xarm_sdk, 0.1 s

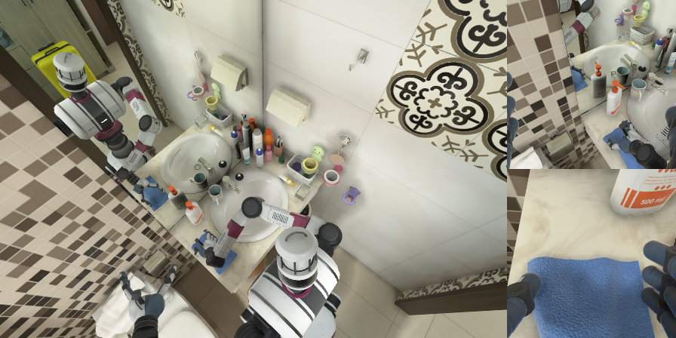R 587 93 849, 73 -11 -67, 3 -98 19, 88, tips 0 -54 145, 23 52 147, 0 52 147, -23 52 147. L 434 304 1412, 78 -48 -39, -56 -82 -12, 126, tips 0 76 145, 23 -74 147, 0 -74 147, -23 -74 147. Camera 71 167 2275, 36 -37 -86, -76 -65 -4
right.set_servo_cartesian([587.2, 92.7, 849.4, 164.0, -45.7, 13.1])
right.set_gripper_position(592)
right.move_thumb(0.0, -53.6, 145.2)
right.move_index(23.0, 51.8, 146.9)
right.move_middle(0.0, 51.8, 146.9)
right.move_ring(-23.0, 51.8, 146.9)
left.set_servo_cartesian([434.5, 303.7, 1412.2, -162.5, -65.6, -50.4])
left.set_gripper_position(850)
left.move_thumb(0.0, 75.8, 144.9)
left.move_index(23.0, -74.1, 146.5)
left.move_middle(0.0, -74.1, 146.5)
left.move_ring(-23.0, -74.1, 146.5)

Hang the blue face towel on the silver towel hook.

right.set_servo_cartesian([588.6, 92.9, 844.4, 164.1, -45.8, 13.1])
right.set_gripper_position(593)
right.move_index(23.0, 52.1, 146.9)
right.move_middle(0.0, 52.1, 146.9)
right.move_ring(-23.0, 52.1, 146.9)
left.set_servo_cartesian([434.5, 303.5, 1412.2, -162.5, -65.6, -50.4])
